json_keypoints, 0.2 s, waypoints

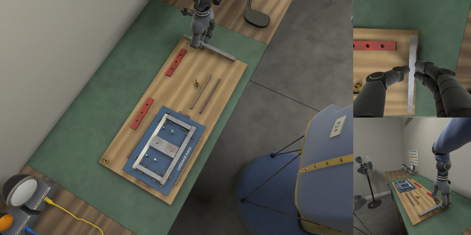R 644 -368 57, 0 -4 -100, -23 -97 4, 10, tips 0 -17 176, 15 15 178, -15 16 177. Base. Camera 470 322 992, 16 -33 -93, -95 -32 -5
{"arm": {"points": [644.0, -363.9, 177.4, 647.6, -353.7, 57.0, 640.8, -382.9, 58.0], "thumb": [0.0, -17.1, 175.6], "index": [15.2, 15.0, 177.8], "middle": [-15.2, 15.6, 177.4]}, "base": [0.0, 0.0, 0.000]}

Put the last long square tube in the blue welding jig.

{"arm": {"points": [644.0, -363.4, 186.1, 646.2, -358.2, 65.8, 641.6, -377.7, 66.5], "thumb": [0.0, 3.5, 166.3], "index": [15.2, -2.0, 170.9], "middle": [-15.2, -0.1, 170.6]}}
